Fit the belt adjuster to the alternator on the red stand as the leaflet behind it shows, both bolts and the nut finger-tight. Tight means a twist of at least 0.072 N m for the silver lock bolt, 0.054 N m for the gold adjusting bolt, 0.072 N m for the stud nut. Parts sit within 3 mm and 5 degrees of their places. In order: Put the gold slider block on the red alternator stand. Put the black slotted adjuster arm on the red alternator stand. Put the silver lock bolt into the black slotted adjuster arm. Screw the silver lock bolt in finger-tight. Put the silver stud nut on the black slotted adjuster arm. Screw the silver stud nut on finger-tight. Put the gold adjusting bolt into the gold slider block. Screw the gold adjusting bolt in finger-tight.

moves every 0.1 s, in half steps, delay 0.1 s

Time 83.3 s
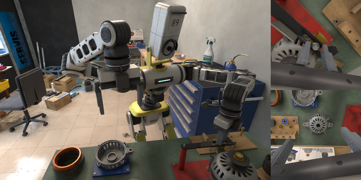C525 R490560347500600500594500535110e441536390 L585612362500600500564500577020e631567417

L497500501500386500500
L500500500500386500500e501488503
L500500500500386500500
L500498500500386500500
L500500500500388500500
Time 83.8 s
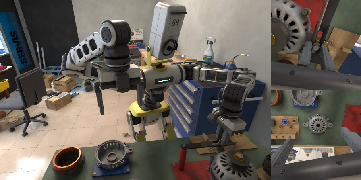C525 R490560347500600500594500535110e441536390 L585611362500600500461500592020e631565417

L500500500500386500500
L500500500500386500500
L500500500500386500500
L500500500500386500500
L500500500501386498500
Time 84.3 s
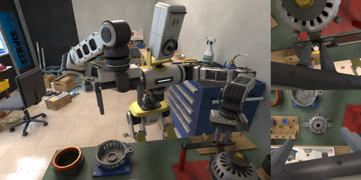C525 R490560347500600500594500535110e441536390 L585612362500600500400500509020e631564417

L500500500501386498500
L500500500500386500500
L500500500500386500500e500484504
L500500500500386500500
L500498500500388500500
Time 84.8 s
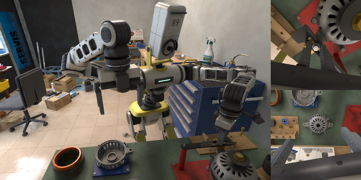C525 R490560347500600500594500535110e441536390 L585611362500600500446500416020e630561418

L499500502500404500480
L500500500500482500500
L500500500500566500500
L500500500500606500500
L500500500500614500500
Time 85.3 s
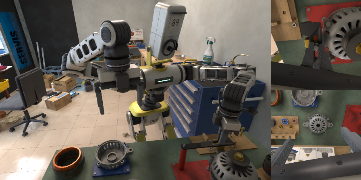C525 R490560347500600500594500535110e441536390 L585611362500600500459500409011e630561418

L500500500500614500500
L500500500500614500500
L500500500500614500500
L500500500500614500500
L500500500500614500500
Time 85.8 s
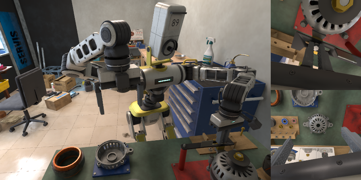C525 R490560347500600500594500535110e441536390 L585612362500600500400500493011e630564417

L502500501500614500500
L502500501500614500500
L502500501500614500500
L502500501502614501500
L502500501502614501500
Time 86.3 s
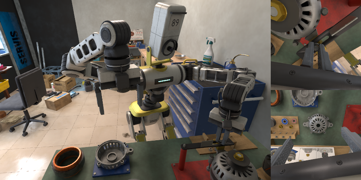C525 R490560347500600500594500535110e441536390 L585612362500600500447500585011e631566417

L502500501500614500500
L502500501500614500500
L502500501500614500500
L502500501500614500500
L502500501500614500500
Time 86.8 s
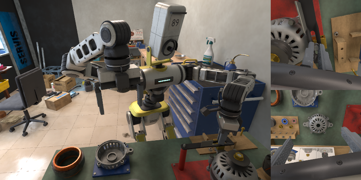C525 R490560347500600500594500535110e441536390 L585612362500600500541500591011e631567417

L502500501502606501500
L500500500502566501500
L500500500500522500500
hold
hold
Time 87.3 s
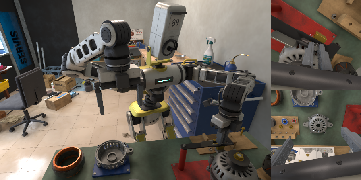C525 R490560347500600500594500535110e441536390 L585612362500600500591500541011e631568417

L502500501500452500514e503492503
L502500501500404500509
L501500498500388500500
L498500499500386500500
L498500499500386500500
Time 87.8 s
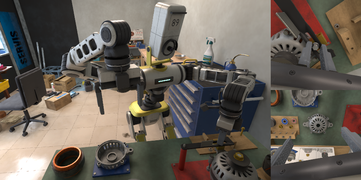C525 R490560347500600500594500535110e441536390 L585612362500600500545500589020e631567417

L500500500500386500500
L500500500501386498500
L500500500501386498500
L500500500500386500500
L500500500498386499500e501488503
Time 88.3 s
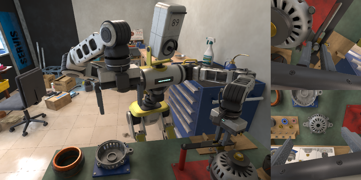C525 R490560347500600500594500535110e441536390 L585612362500600501442499582020e631566417

L500500500498386499500
L500498500500386500500
L502500501500386500500
L500500500500386500500
L500500500500386500500
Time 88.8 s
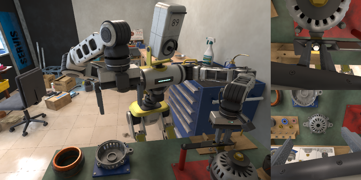C525 R490560347500600500594500535110e441536390 L585612362500600500400500498020e631564417

L500500500500386500500
L500500500500386500500
L500500500500386500500
L500500500500386500500
L500500500500402500480e497486501
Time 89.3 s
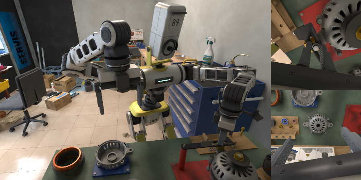C525 R490560347500600500594500535110e441536390 L585612362500600500455500411020e631562418

L500500500500482500500
L500500500500566500500
L500500500502604501500
L500500500500612500500
L500500500500612500500
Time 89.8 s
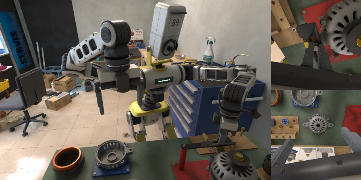C525 R490560347500600500594500535110e441536390 L585612362500600500442500419011e631562418

L500500500500612500500
L499500502500612500500
L499500502500610500500
L501500503500610500500
L502500501500612500500
